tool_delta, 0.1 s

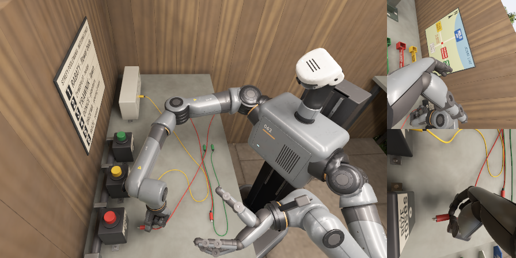R -102 874 306, -29 77 -56, 46 63 63, 0, tips 15 38 107, 24 53 108, 6 45 63, -14 42 56. L 71 516 210, -92 -8 38, 38 -39 84, 96, tips 17 13 122, 29 -106 123, 6 -107 125, -18 -107 121. Base. Camera 931, 5 73 68, 100 -6 0

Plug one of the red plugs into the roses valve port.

R506502502497498502501t503509495i499492495m500500500r500500500 L500500500 B500500500
